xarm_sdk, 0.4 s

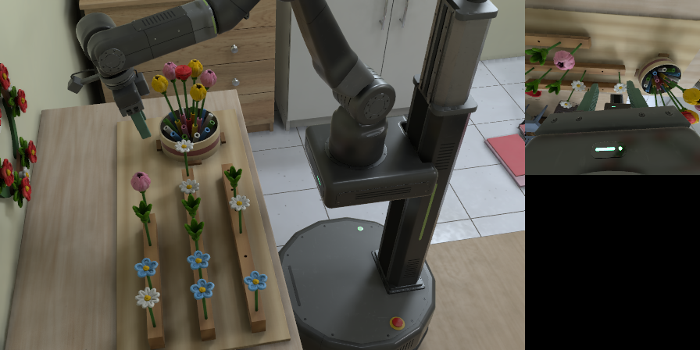R 594 93 248, -22 0 -98, 15 -99 -3, 51. Base. Camera 505 1096 1030, -12 -71 -69, -98 17 0
arm.set_servo_cartesian([594.2, 92.9, 247.8, -178.3, 12.4, 8.9])
arm.set_gripper_position(396)
base.move(0.0, 0.0, 0.0)

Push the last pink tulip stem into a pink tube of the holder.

arm.set_servo_cartesian([605.9, 180.3, 234.2, -179.9, 3.8, -0.4])
